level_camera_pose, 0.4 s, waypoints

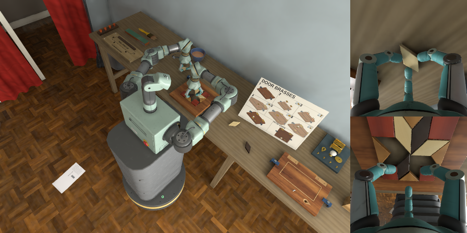R 167 1115 957, -2 100 1, 28 2 -96, 57, tips 0 -39 141, 31 18 138, -31 18 138. L 122 1167 1266, 0 100 0, -43 0 90, 33, tips 0 29 133, 20 -11 133, -20 -12 133. Base. Camera 1995, 4 83 56, 100 -4 0
R542779489498600501528502404057t500500500i500500500m500500500 L530792567500600500457500590033t500500500i500500500m500500500 B500500500

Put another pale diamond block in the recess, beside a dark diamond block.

R549777484499600501494501400058t500501498i501500500m499500500 L531790567500600500457500590015t500494498i492505495m508505495
